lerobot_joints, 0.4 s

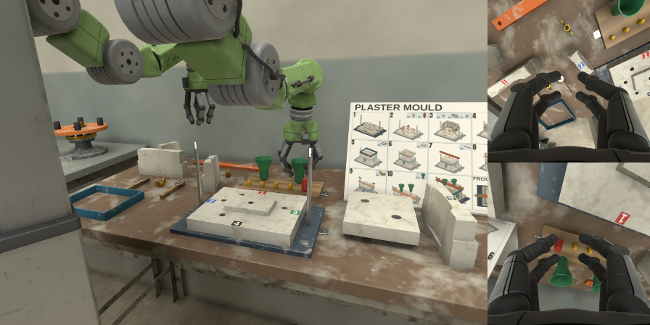R joints -23 -6 53 48 153 102 31, 511 12 101, 11 14 -98, -78 63 0, 32, tips 18 -24 147, 18 24 147, -18 24 147, -18 -24 146. L joints 23 -43 86 68 58 -145 125, 385 324 226, 0 0 -100, 0 -100 0, 24, tips 18 20 146, 18 -20 147, -18 -20 147, -18 20 147. Torso joints 836. Base. Camera -105 -532 371, 59 76 -29, 78 -62 -4
{"right_j1.pos": -23.5, "right_j2.pos": -6.5, "right_j3.pos": 52.9, "right_j4.pos": 47.6, "right_j5.pos": 152.9, "right_j6.pos": 102.4, "right_j7.pos": 30.7, "right_grip.pos": 25, "right_thumb_x.pos": 18.4, "right_thumb_y.pos": -23.8, "right_thumb_z.pos": 146.6, "right_index_x.pos": 18.4, "right_index_y.pos": 23.7, "right_index_z.pos": 146.9, "right_middle_x.pos": -18.4, "right_middle_y.pos": 23.7, "right_middle_z.pos": 146.9, "right_ring_x.pos": -18.4, "right_ring_y.pos": -23.9, "right_ring_z.pos": 146.4, "left_j1.pos": 22.6, "left_j2.pos": -42.6, "left_j3.pos": 86.1, "left_j4.pos": 68.0, "left_j5.pos": 57.9, "left_j6.pos": -145.1, "left_j7.pos": 125.2, "left_grip.pos": 19, "left_thumb_x.pos": 18.4, "left_thumb_y.pos": 20.5, "left_thumb_z.pos": 146.2, "left_index_x.pos": 18.4, "left_index_y.pos": -20.0, "left_index_z.pos": 146.6, "left_middle_x.pos": -18.4, "left_middle_y.pos": -20.2, "left_middle_z.pos": 146.7, "left_ring_x.pos": -18.4, "left_ring_y.pos": 20.2, "left_ring_z.pos": 146.7, "t1.pos": 836.1, "forward.pos": 0.0, "left.pos": 0.0, "turn_left.pos": 0.0}

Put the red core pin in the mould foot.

{"right_j1.pos": -23.6, "right_j2.pos": -7.1, "right_j3.pos": 53.3, "right_j4.pos": 48.1, "right_j5.pos": 152.8, "right_j6.pos": 102.6, "right_j7.pos": 30.7, "right_grip.pos": 25, "right_thumb_x.pos": 18.4, "right_thumb_y.pos": -24.0, "right_thumb_z.pos": 146.6, "right_index_x.pos": 18.4, "right_index_y.pos": 24.1, "right_index_z.pos": 147.0, "right_middle_x.pos": -18.4, "right_middle_y.pos": 24.1, "right_middle_z.pos": 147.0, "right_ring_x.pos": -18.4, "right_ring_y.pos": -24.2, "right_ring_z.pos": 146.8, "left_j1.pos": 22.7, "left_j2.pos": -43.3, "left_j3.pos": 86.2, "left_j4.pos": 68.6, "left_j5.pos": 57.9, "left_j6.pos": -145.1, "left_j7.pos": 125.1, "left_grip.pos": 20, "left_thumb_x.pos": 18.4, "left_thumb_y.pos": 20.6, "left_thumb_z.pos": 146.2, "left_index_x.pos": 18.4, "left_index_y.pos": -20.9, "left_index_z.pos": 146.4, "left_middle_x.pos": -18.4, "left_middle_y.pos": -21.0, "left_middle_z.pos": 146.4, "left_ring_x.pos": -18.4, "left_ring_y.pos": 21.0, "left_ring_z.pos": 146.4, "t1.pos": 836.1, "forward.pos": 23.7, "left.pos": 5.7, "turn_left.pos": -0.5}
